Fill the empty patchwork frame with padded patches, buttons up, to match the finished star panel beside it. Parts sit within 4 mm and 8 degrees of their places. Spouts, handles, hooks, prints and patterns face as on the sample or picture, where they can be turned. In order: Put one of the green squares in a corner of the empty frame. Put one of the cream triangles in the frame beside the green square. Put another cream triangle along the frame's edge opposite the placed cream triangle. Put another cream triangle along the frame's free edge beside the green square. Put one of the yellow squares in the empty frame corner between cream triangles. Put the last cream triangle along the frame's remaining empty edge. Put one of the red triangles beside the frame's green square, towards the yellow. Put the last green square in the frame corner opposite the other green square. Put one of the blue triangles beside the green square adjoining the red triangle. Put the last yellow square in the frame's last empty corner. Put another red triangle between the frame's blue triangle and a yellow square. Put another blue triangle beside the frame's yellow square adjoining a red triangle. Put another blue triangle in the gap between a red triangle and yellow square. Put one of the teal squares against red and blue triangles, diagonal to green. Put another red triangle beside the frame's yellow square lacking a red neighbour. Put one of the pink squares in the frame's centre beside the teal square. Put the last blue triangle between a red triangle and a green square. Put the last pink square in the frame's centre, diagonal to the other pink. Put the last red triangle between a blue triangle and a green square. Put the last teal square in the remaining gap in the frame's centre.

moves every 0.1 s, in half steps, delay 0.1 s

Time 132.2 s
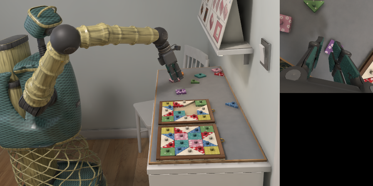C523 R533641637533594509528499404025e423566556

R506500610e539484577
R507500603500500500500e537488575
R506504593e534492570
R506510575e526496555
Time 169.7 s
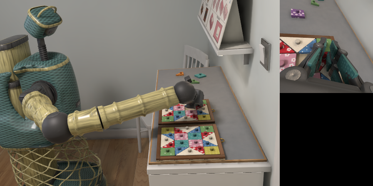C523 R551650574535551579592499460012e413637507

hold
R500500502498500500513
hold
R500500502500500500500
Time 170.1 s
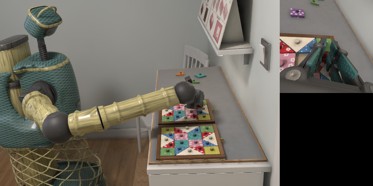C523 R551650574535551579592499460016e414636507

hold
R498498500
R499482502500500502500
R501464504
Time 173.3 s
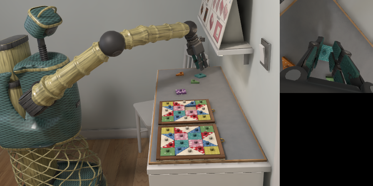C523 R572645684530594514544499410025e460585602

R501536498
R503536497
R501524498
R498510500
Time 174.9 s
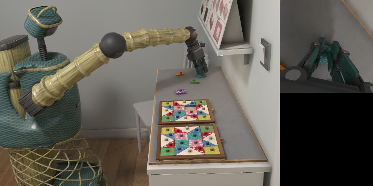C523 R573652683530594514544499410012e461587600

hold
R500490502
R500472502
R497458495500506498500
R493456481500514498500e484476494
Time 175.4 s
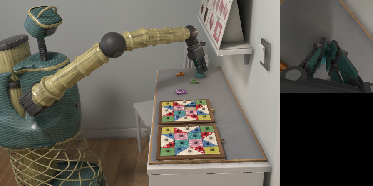C523 R573650683530594514544500410011e461586601

R491462463500524500500e480474484
R489478445500532502500e474468479
R486488435500536500500e470466477
R483494432500536500500e469468475
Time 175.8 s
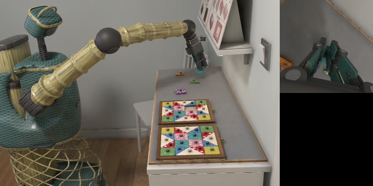C523 R571642675533594509528499404011e456579598

R482500426500536500500e469468475
R482500426498536500500e470470477
R482500428499536502500
R482500428500538502500
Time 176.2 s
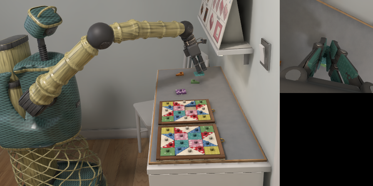C523 R568642660535594500501500400011e449573592

R481500429500538500500
R481498429498536500500e473478484
R481498429498536500500e477482481
R480502427500536500500
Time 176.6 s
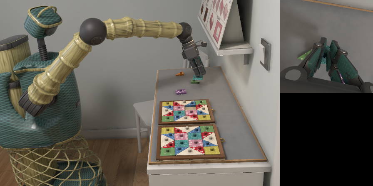C523 R564641644533594491473500404011e443567588

R481500429500536500500
R479498431499536502500
R479500429499536502500e481486488
R479498429500536500500e480488486
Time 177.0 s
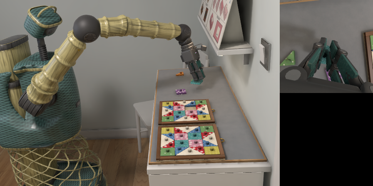C523 R559642628529594482448500415011e437563585

R478498427500538500500e481488488
R479500431500538500500e484490492
R480500433498536500500e485490491
R479500429498536500500
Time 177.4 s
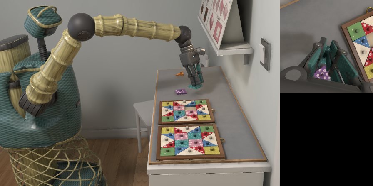C523 R555641612524594475426500432011e433560582

R479500429500536500500
R477498431500536500500
R477498431500536502500e489496488
R477500431500538502500e490500486
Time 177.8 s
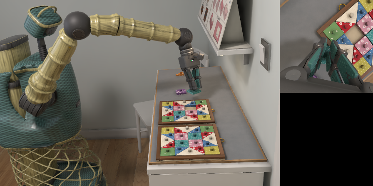C523 R550642596516594470411501455011e429558580

R477502431500538500500e491500488
R478500433498536500500e491498490
R479500437498536500500e494498491
R479506441498536500500e498500492
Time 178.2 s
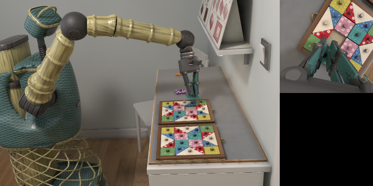C523 R545642581507594467402501481011e427558576

R483512455500532500500e501504496
R489516470500524500500e504506499
R494516483498516500500e506506501
R497508495e504502501
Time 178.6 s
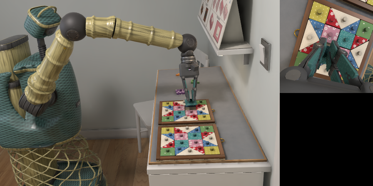C523 R542644571499594466400501505011e427558575

Re500500502
hold
hold
R500506500
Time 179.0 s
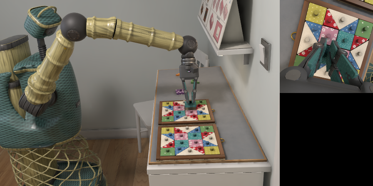C523 R541645570498594465400501508011e428559575

R498512500
R498518500
R498518500
R500516500
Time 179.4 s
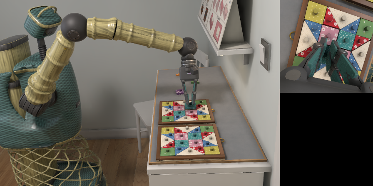C523 R541648570498594465400501508011e428559575

R500514500
hold
hold
hold
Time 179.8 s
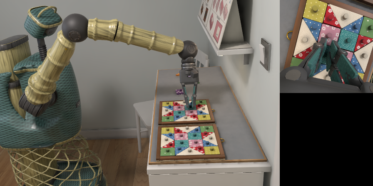C523 R541650570498594465400500508011e429560575

R500500502502500500513
hold
R500500500500500500500
hold
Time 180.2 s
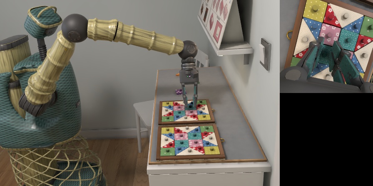C523 R541651570498594466400501508025e429560575

R500490500
R500476500
R494458501e487490499
R484444502e477482497
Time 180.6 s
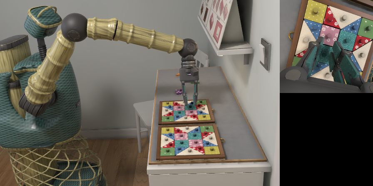C523 R541647570498594466400501508025e428559575

R469434501e464472496
R456430505500500502500e452466497
R448430506e446464497
R444434506e441464496
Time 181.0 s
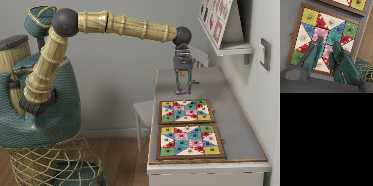C523 R534633570497594466400500508025e420553574

R443438504e441468496
R448444505e443472495
R458456504e456478496
R470468503e469486499
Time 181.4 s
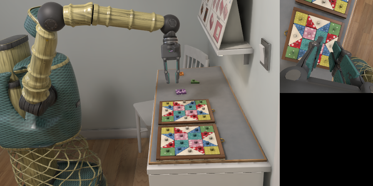C523 R522620571498594466400500508025e407546573

R482480502e482492500
Re494498499
hold
hold
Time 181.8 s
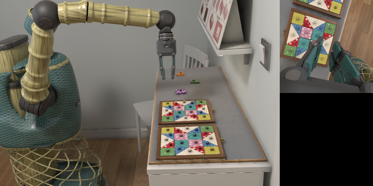C523 R519617571497594466400500508025e403544573

hold
hold
hold
hold
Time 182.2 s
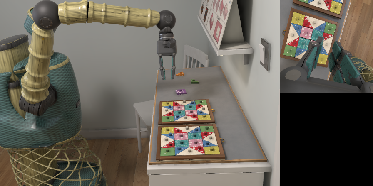C523 R519617571497594466400500508025e403544573

hold
hold
hold
hold
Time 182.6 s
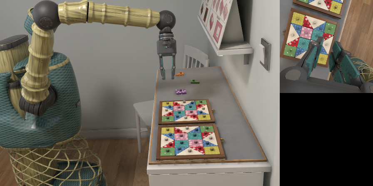C523 R519617571497594466400500508025e403544573

done
